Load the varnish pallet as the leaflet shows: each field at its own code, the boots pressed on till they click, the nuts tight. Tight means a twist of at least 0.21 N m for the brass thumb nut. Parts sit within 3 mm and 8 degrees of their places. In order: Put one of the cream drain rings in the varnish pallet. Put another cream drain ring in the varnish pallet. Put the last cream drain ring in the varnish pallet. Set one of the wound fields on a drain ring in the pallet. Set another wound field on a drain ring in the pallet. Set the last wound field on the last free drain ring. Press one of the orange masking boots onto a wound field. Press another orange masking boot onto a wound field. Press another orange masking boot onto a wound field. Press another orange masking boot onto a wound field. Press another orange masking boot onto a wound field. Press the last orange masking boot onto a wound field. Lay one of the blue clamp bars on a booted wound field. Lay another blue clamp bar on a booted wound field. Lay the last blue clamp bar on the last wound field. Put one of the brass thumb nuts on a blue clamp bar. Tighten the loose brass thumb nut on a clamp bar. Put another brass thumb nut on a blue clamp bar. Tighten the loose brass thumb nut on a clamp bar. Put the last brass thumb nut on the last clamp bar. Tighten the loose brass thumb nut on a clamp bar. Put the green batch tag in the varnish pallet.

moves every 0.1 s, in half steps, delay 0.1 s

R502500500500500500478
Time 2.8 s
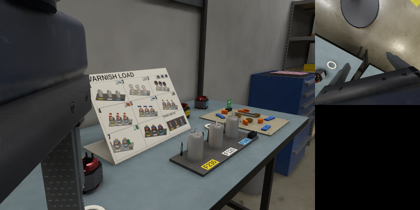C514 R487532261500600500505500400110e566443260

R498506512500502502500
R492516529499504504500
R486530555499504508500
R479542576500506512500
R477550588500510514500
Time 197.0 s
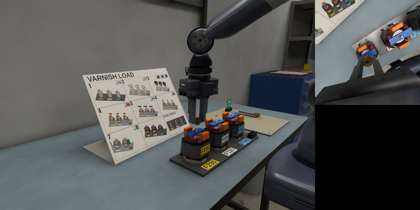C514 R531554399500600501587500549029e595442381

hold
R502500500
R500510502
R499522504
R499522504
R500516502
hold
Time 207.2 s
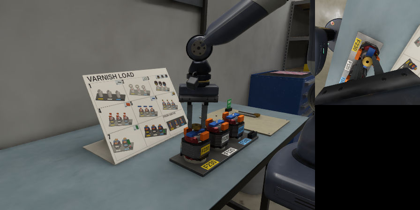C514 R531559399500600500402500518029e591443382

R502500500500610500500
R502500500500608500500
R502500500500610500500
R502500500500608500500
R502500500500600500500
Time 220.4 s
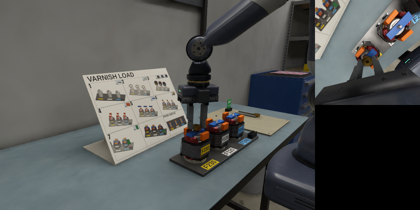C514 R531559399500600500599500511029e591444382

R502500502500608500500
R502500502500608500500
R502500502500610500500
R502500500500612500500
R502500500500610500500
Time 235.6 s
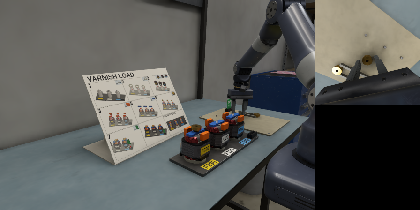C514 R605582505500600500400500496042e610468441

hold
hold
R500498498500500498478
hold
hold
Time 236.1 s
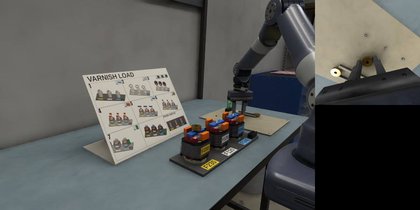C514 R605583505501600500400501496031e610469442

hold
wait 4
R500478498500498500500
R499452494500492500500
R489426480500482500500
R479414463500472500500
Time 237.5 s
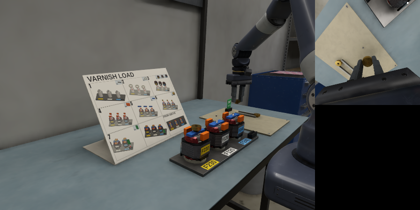C514 R595560489500600501407500463029e607452420

R445484407498466500500
R445486409498466500500
R443486407500466502500
R445486407500466502500
R445486409498466502500
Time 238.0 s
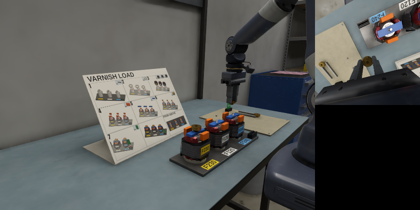C514 R579555464500600501424501436029e605444401

R444486411498468500500
R445486409500468500500
R445488409500466502500
R445490409498466502500
R446496411498466502500
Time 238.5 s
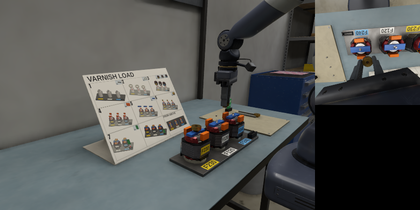C514 R564552438500600502448501415029e607441386

R451502420498468502500
R466508444498476500500
R480512471500486500500
R492510489500492502500
R497506495
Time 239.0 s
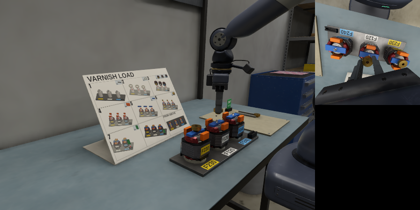C514 R553553421500600501471501404029e606441382

R498502498
hold
hold
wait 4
R502500502
hold
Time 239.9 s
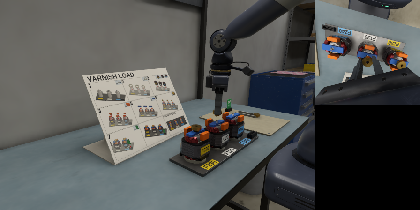C514 R553554420499600501472501404029e606441382

hold
hold
R502508500
R502518500498500498500
R502520500
R500516500
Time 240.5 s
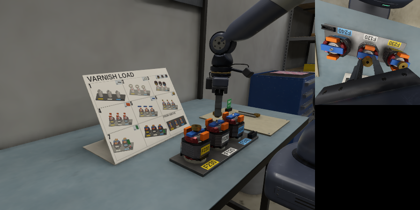C514 R553556420500600500472500404029e604441383

R500512500
R502510500
hold
R502504502
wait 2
R502504502500544500500
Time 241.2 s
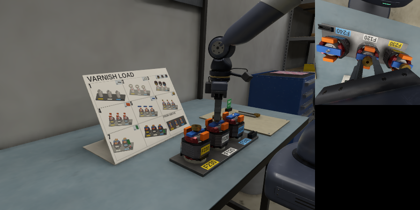C514 R553559420500600500472500404029e602441385

R502504500500588500500
R502504500500604500500
R502504500500608500500
R502504502500610498500
R502504502500608498500
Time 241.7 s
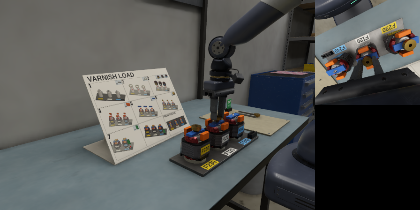C514 R552559420500600500415500447029e602441385

R502504502500606500500
R500504502500608500500
R500504502500608498500
R500504502502610498500
R500504502502608500500
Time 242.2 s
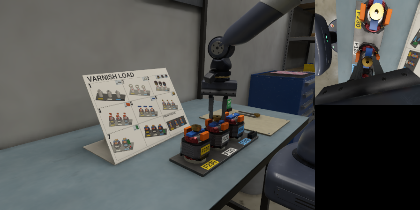C514 R552559420500600499410501544029e602441385

R500502502500608500500
R501502504500608500500
R501502504502608500500
R501500504502608500500
R501500504502600500500
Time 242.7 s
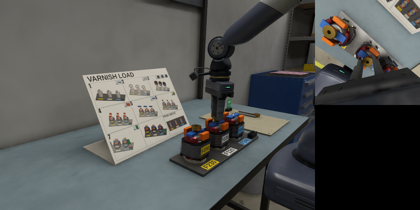C514 R552559420500600500490500600029e602441385

R501500504502564500500
hold
hold
hold
R502500502500500498510
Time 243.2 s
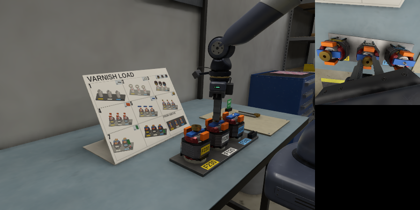C514 R552559420500600500537500593029e602441385

R502500502500500498509
hold
hold
R500500500502476502500
R500500500500432502500
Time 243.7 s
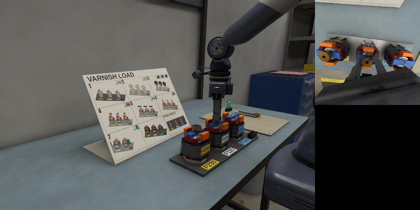C514 R552559420501600500537500593038e602441385

R502498500500400500500
R502500502500392500500
R502500500500392500500
R502500500500390500500
R502500500498392500500
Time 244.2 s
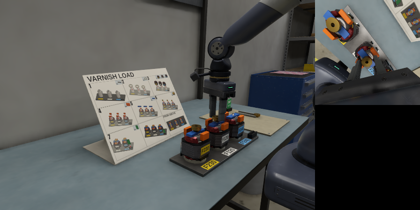C514 R552559420501600500454500589038e602441385

R502500500498390500500
R502500500500392502500
R502498500500392502500
R502500500500392500500
R500500500500392500500
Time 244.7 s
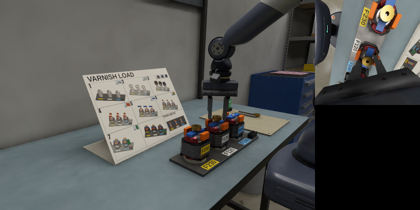C514 R553559420500600500400500505038e602441385

R500500500500390500500
R500500500500390500500
R502500500498390500500
R502498500498392500500
R502498500500390500500
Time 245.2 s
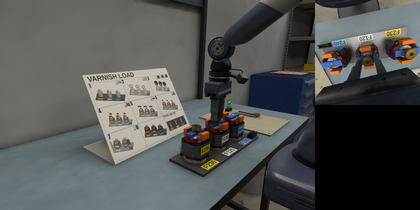C514 R552559420500600500445500416038e602441385

R500500500500390500500
R500500500500392500500
R502500500500390500500
R502500500500392502500
R502500500500392502500
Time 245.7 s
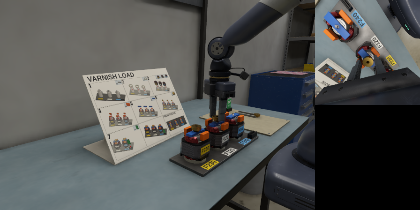C514 R552559420501600500545500410038e602441385

R502498500500390500500
R500498500500390500500
R500500500500392500500
R502500500500392500500
R502500500500414500500
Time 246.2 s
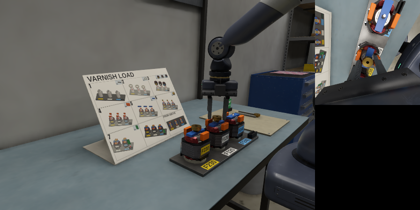C514 R552559420500600500600500492038e602441385

R502500500500458500500
hold
hold
R500498500500502500482
hold
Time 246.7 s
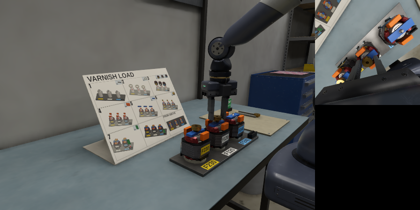C514 R553559420501600500595499531038e602441385

hold
hold
hold
hold
R502500502500524500500
R502500502500568500500
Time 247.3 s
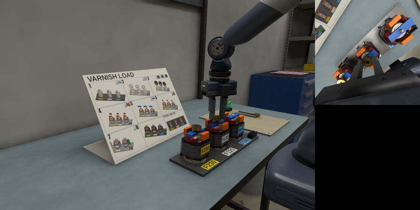C514 R552559420501600500595499531029e602441385

R502500500500600500500
R502500500500610500500
R502500502500608500500
R502500502500610500500
R502500502502610500500
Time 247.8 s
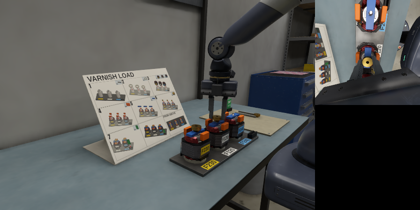C514 R552559420501600500585499448029e602441385

R502500502502610500500
R500500502500610500500
R500500502500610500500
R500500502502608498500
R500500502500610498500
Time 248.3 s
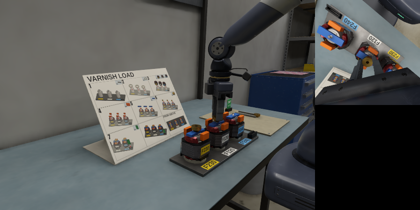C514 R553559420500600500499500400029e602441385

R500500502500610500500
R501500504502608500500
R501500504502610500500
R501500504502610500500
R501500504502610498500
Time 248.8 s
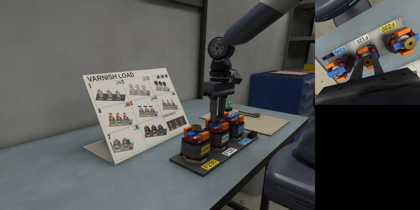C514 R552559420500600499413500451029e602441385

R501500504502608498500
R501500504502610498500
R501500504502610498500
R501500504502610498500
R501500504502610498500
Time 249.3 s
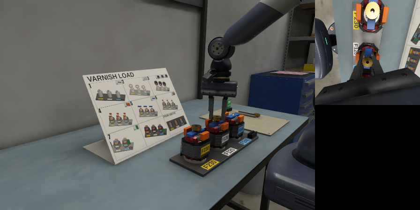C514 R552559420500600499414500550029e602441385

R502500502500610498500
R504500503500608500500
R504500503502608500500
R504500503500610498500
R504500503500584498500
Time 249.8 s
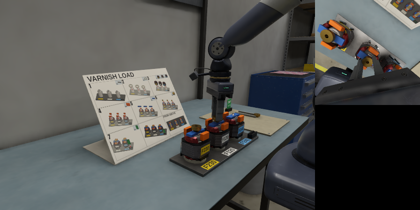C514 R552559420500600500500500600029e602441385

R504500503502542498500
hold
hold
hold
R502500502500498500510
R502500502500498500509
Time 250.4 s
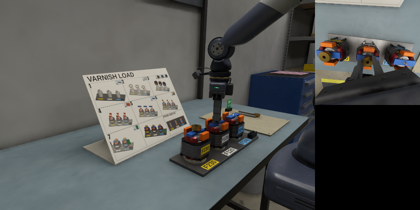C514 R552559420500600500538500592029e602441385

hold
hold
R502500500500476500500
R502500500500432500500
R502500500500400500500
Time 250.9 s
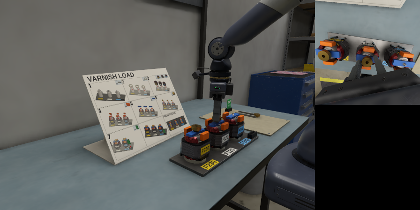C514 R552559420500600500531500595038e602441385

R500498500500392500500
R500498500500390500500
R502500500500390502500
R502500500500392502500
R502498500500392500500
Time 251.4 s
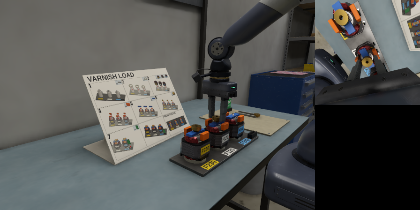C514 R552559420500600500437500577038e602441385

R502500500500390500500
R500500500498390500500
R500500500498390500500
R502500500500392500500
R502500500500390500500
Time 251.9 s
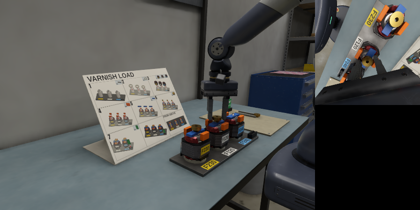C514 R552559420500600500401500485038e602441385

R500498500500388500500
R500498500500390500500
R502500500500390500500
R502500500498392500500
R502500500498392500500
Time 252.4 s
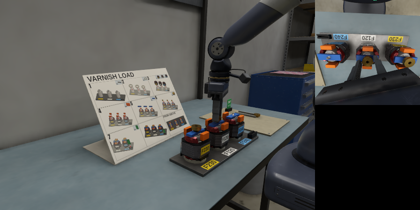C514 R552559420501600500455501411038e602441385

R502500502500390502500
R502500500500392502500
R500498500500392500500
R500498500500390500500
R502500500500390500500
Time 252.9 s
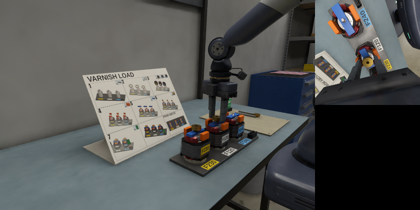C514 R552559420500600500562500421038e602441385

R502500500500390500500
R500500500500416500500
R500500500500460500500
hold
R502498500
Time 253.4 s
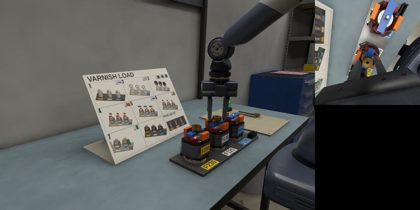C514 R552559420501600500599499490038e601441385

R502498500500500500482
hold
hold
hold
R502500500500526500500
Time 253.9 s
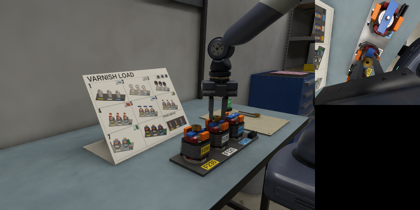C514 R552559420501600500600499490029e602441385

R502500500500570500500
R502500500500600500500
R502500500500608500500
R500500502500608500500
R500500502500608500500
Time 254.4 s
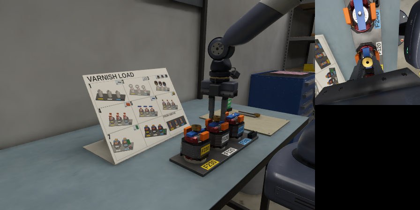C514 R553559420501600500573499431029e602441385

R500500502502610500500
R500500502502610500500
R500500502500610500500
R500500502500610500500
R500500502502608498500
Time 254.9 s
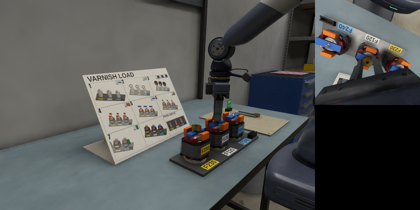C514 R553559420500600500488500401029e602441385

R499500504502610498500
R499500504502610500500
R501500504502610500500
R501500504502610500500
R501500504502610500500
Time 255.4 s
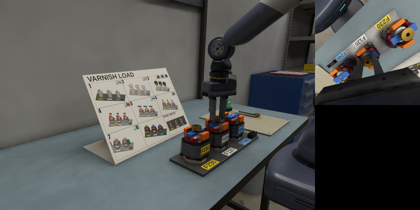C514 R552559420500600499405500470029e602441385

R501500504502608498500
R501500504500610498500
R501500504500610498500
R501500504502610498500
R503500505502610498500
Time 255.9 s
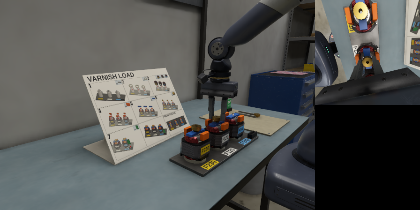C514 R552559420500600499426501567029e601441385

R504500503502610500500
R504500503502608500500
R504500503500608498500
R504500503500584498500
R504500503502540498500
